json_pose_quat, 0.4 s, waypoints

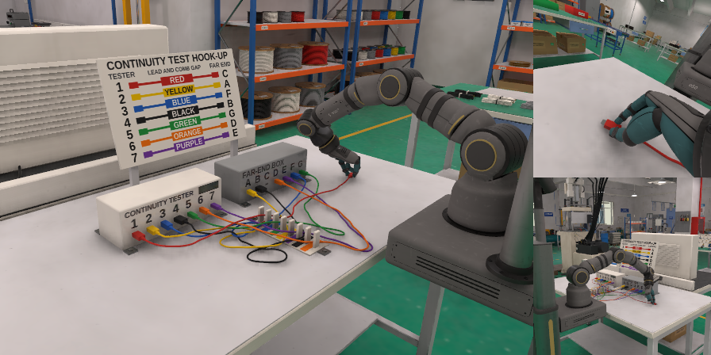R 497 -167 14, 9 -43 -90, -98 -21 0, 1, tips 13 29 104, 14 48 105, 6 37 55. Base. Camera -222 990 525, 63 -68 -37, -72 -69 3
{"arm": {"position": [0.497, -0.167, 0.014], "rotation": [0.140, 0.759, -0.611, 0.175], "gripper": 0.001, "thumb": [0.013, 0.029, 0.104], "index": [0.014, 0.048, 0.105], "middle": [0.006, 0.037, 0.055]}, "base": [0.000, 0.000, 0.000]}

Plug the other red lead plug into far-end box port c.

{"arm": {"position": [0.461, -0.135, 0.051], "rotation": [0.105, 0.859, -0.463, 0.192], "gripper": 0.000, "thumb": [0.015, 0.040, 0.101], "index": [0.015, 0.037, 0.101], "middle": [0.006, 0.037, 0.054]}}
